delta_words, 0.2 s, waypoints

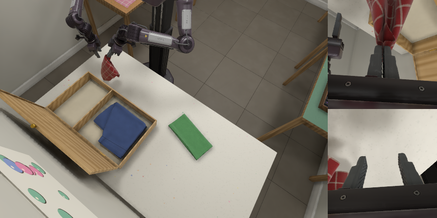R -376 1057 917, 17 99 -1, 2 0 100, 49. L -257 899 771, -57 82 -8, 13 0 -99, 2. Base. Camera 1208, 8 90 42, 100 -9 0

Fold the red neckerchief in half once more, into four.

R tipaway 0 L right 6 down 11 away 1 ccw 2 close 2 B500500500
